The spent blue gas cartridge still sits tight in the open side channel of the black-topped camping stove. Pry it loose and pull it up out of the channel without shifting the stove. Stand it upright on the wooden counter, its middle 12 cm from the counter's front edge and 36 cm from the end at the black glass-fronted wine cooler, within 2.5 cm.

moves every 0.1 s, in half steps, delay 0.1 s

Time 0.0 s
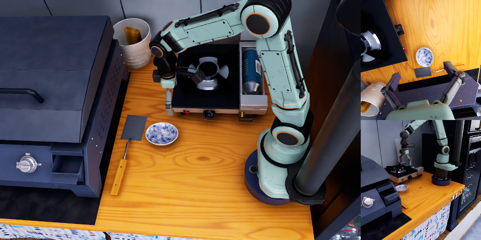C556 R476675383500600500491500400092e524586355

hold
R502500501500502500500
R509502504500506500500
R521504510500514500500
R534508515498522500500
R548510522499532502500
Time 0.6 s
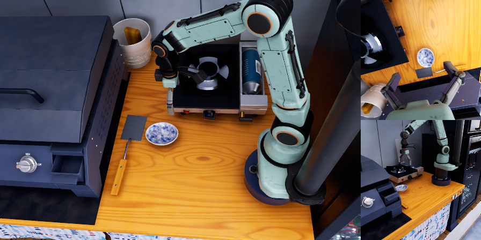C556 R479676385500600500483499402092e525585356

R560512529499542502500
R569514531499548502500
R573516532498550500460
R576516534498550500460
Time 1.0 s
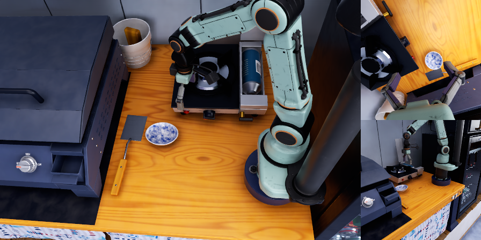C556 R489678389498600499461498408091e529584356

R576516534498550500460
R576516534499550502460
R576516534499550502475
R576516534500550502500
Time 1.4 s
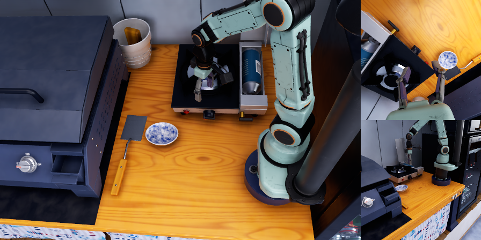C556 R501681395497600498436497423042e533584357

R576516534498552500500
R576516534498552500500
R576516536498552500500
R576516536498550500500
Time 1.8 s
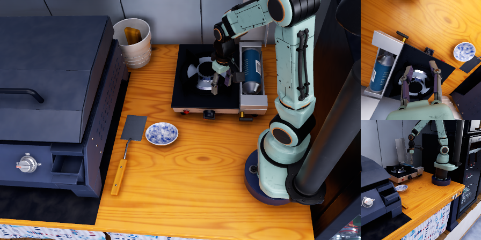C556 R515684401496600499415495448039e535584359

R576516536500550502500
R576516534499550502500
R576518534499550502500
R573524532498550500500
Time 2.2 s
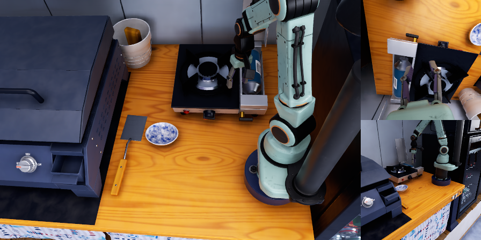C556 R526686406494600499405494471039e536585363

R571528533498550500500
R562536527500548500500
R548540522500542500500
R530538514500534502500
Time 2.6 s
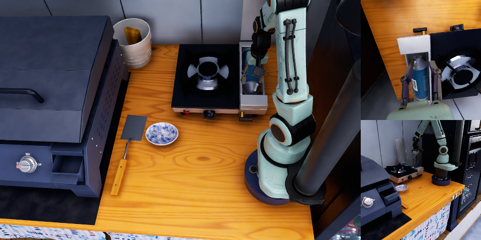C556 R537692411493600500400493498039e535587371

R516532507500524500500
R505520503500514500500
hold
R500504500
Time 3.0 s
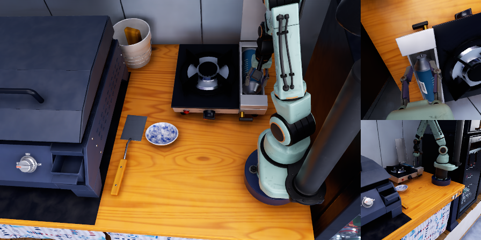C556 R539696412493600501401493509039e534589375

hold
hold
hold
R498506499
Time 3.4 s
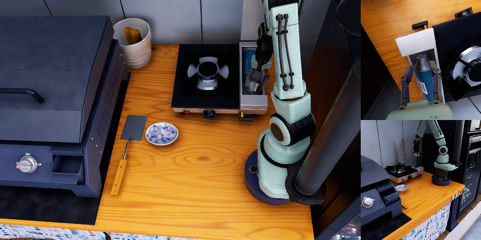C556 R539696412493600501401493509039e534589375

R496516499
R495532497500502502500
R495544497
R495552497
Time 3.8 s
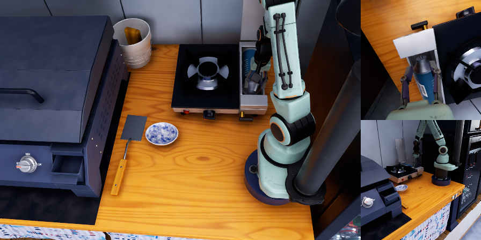C556 R538700412493600501401493509039e532592379

R496552499
R498548500
R498542500
R498534500
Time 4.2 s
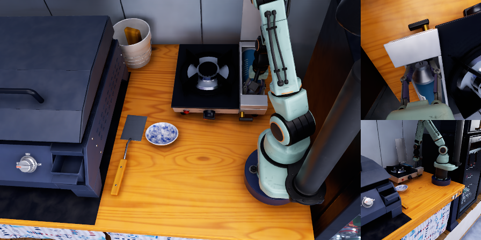C556 R537709411493600501401493510039e530597386

R498528500
hold
hold
hold
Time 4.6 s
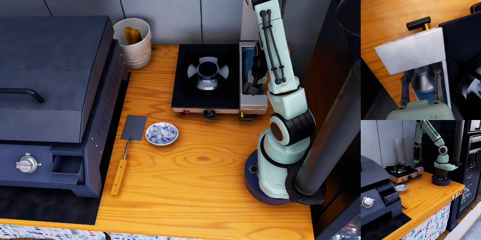C556 R537712412493600501401493510039e529599389

hold
R500500498498500500461
hold
hold
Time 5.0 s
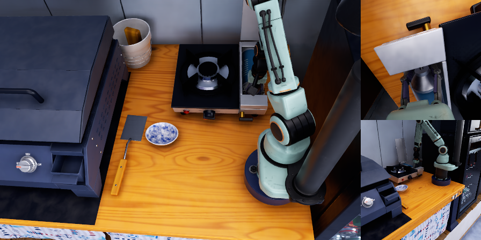C556 R537712411493600500401493510039e529599389

hold
hold
hold
hold
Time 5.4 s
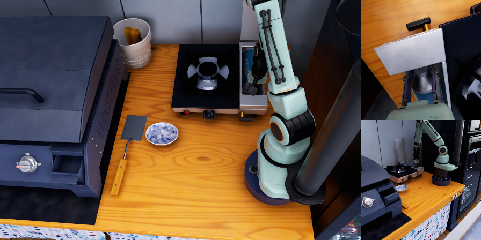C556 R537712411492600500401492510030e529599389

hold
R500494498
R501484496496500499500
R500468492492500500500
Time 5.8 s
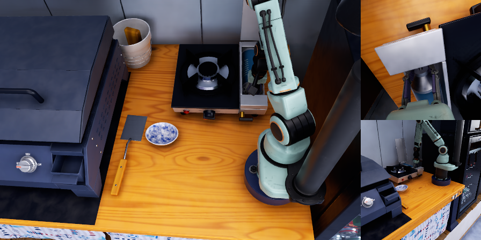C556 R537711411492600500401493510030e529599389

R500452490488500501500
R499436488484500502500
R499428488482500502500
R499426486480500503500
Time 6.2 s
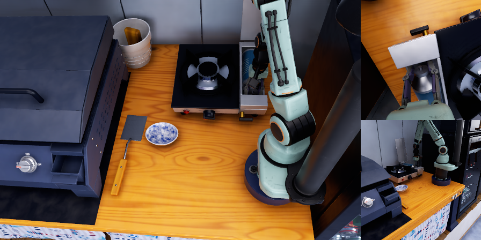C556 R537702409492599491401493510030e531594382

R499430480480500503500
R499438471482500502500
R500446463484500502500
R499464461
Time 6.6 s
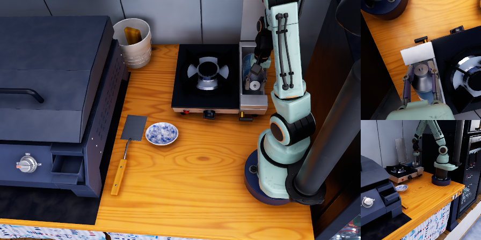C556 R537691405491598480401493511030e535589375

R498482466
R498498474
R498506482
hold
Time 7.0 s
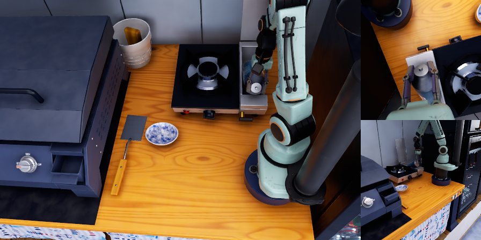C556 R537690400490597479401493511030e536587371

R499504494
hold
hold
R500500500
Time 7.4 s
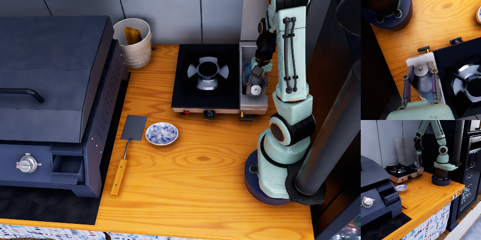C556 R536690399491597479401493511030e536587371

hold
R500502500498500500540
R500502500498500500540
R500502500498500500540
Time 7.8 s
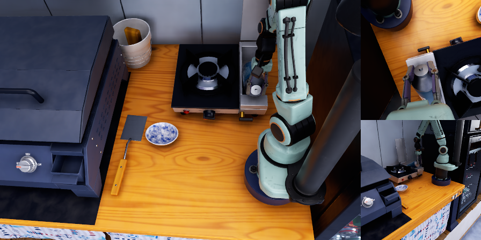C556 R536690399490597478401493511036e536587371

R500500500500500500540
R500500500500500500533
hold
hold
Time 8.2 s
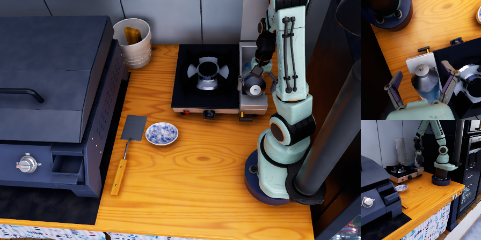C556 R536690399490597478401493511084e536587371

hold
R501502504502500500500
R503506512506500499500
R502516526511500495500
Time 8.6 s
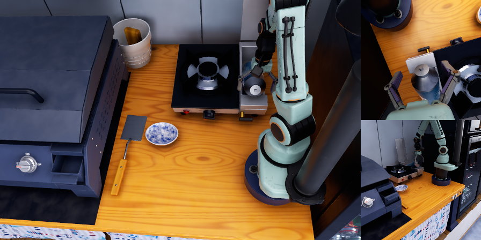C556 R537691400491597479401493511084e536587371

R504528542519500492500
R505538556524498488500
R507544564528498487500
R506540560526498490500
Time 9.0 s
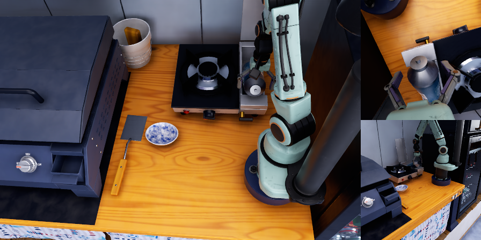C556 R538697409497600492401498510084e532590376

R503532547521498491500
R501520529513500495500
hold
R501502506
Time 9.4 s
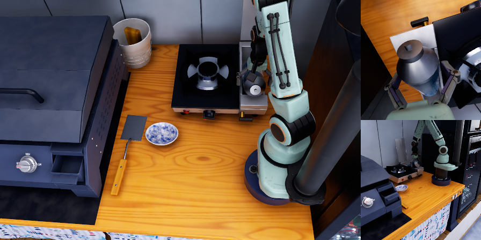C556 R538701414500600499400500510084e530593380

hold
hold
hold
R500500500500500500460
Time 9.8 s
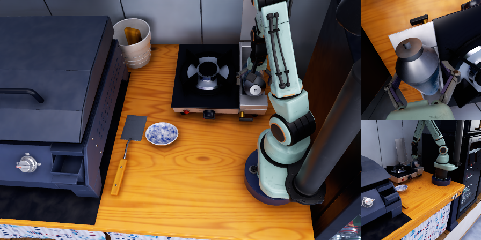C556 R538700414500600500400500510084e530593380

R500500500500500500460
R500500500500500500460
hold
R500500500500500500460
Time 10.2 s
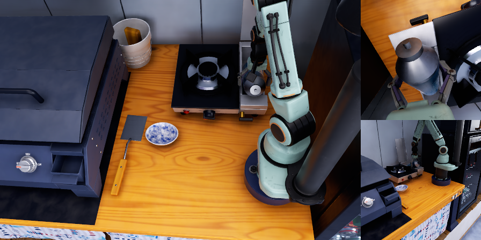C556 R538700414500600500400500510064e530593380

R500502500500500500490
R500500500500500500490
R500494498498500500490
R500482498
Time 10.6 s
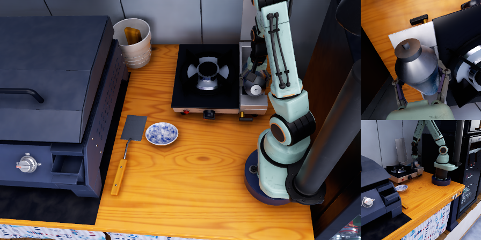C556 R538700414500600500400500510064e530593380

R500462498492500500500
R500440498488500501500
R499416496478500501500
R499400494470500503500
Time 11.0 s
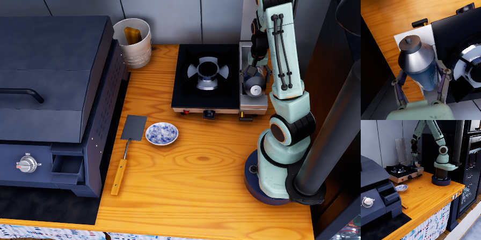C556 R538692414500600494400500510066e532589375

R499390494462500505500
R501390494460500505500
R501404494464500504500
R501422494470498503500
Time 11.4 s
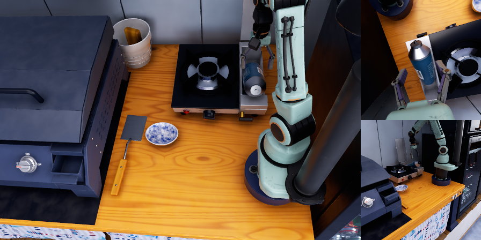C556 R538675413497596474401500510060e536587371

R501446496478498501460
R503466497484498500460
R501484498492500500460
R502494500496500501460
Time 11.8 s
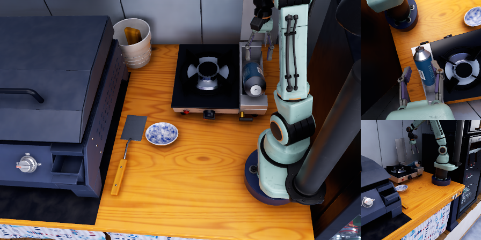C556 R538667412497593464400500509029e538588373

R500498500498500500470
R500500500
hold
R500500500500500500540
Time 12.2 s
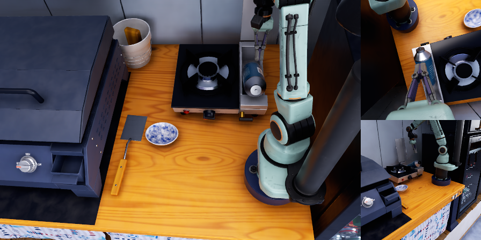C556 R538667412497593463400500509000e538588373

R500504500502500500540
R500510502504500499540
R500520502508500500540
R499530502512500499540
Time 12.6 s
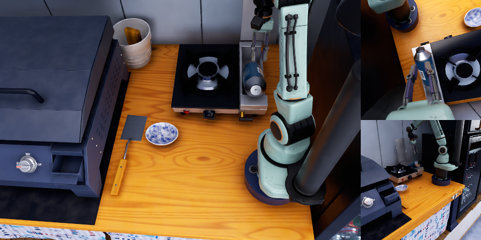C556 R538668412497593465400500509037e538588373

R499544502516500498540
R499554504520500497528
R501568504526500498500
R501576504530500497500
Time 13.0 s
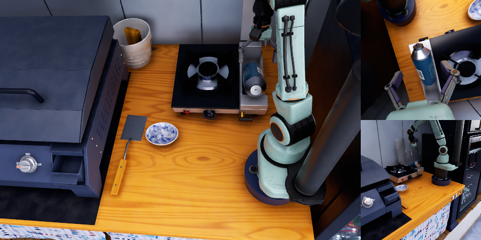C556 R538677413498597474400500509084e535588372

R501584504532498497500
R501584504532498497500
R500576502530498497500
R500566502526500498500
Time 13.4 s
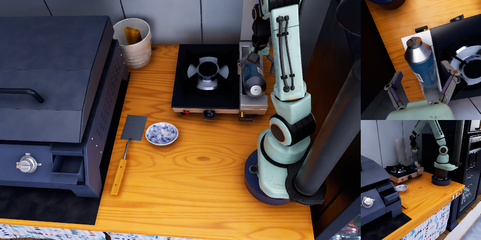C556 R538690414499600492400500508084e532589374

R500556502518500498500
R500546500
R500534500
R500522500
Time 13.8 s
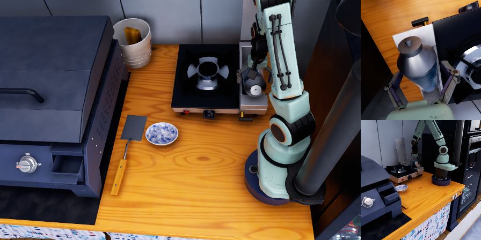C556 R538699414500600500400500508084e530592378

hold
R500504500
hold
hold
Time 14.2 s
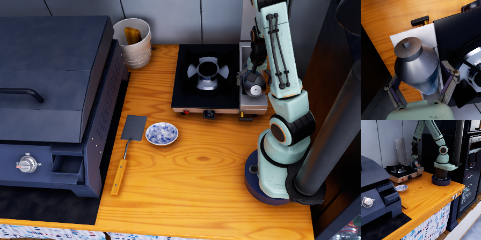C556 R538700414500600500400500508084e529592379

R500500500500500500460
R500500500500500500460
R500500500500500500460
R500500500500500500460
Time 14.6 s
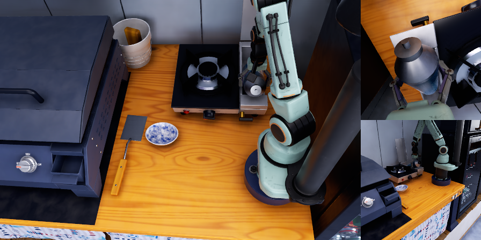C556 R538700414500600500400500509065e529592379

R500500500500500500490
R500500500500500500490
R500498500500500500490
R500492498
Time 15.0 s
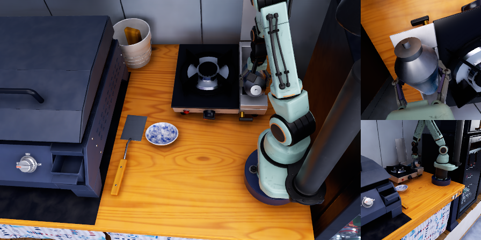C556 R538700414500600500400500508064e529592379

R500480498496500501500
R500460498492500502500
R500438498486500501500
R499412496478500501500
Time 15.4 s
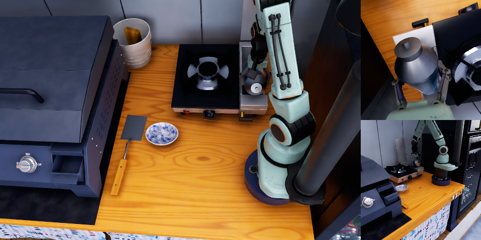C556 R538695413499600496400500508064e531590376

R499394494470500503500
R499386494464500504500
R501390494462500505500
R501406494466500502500
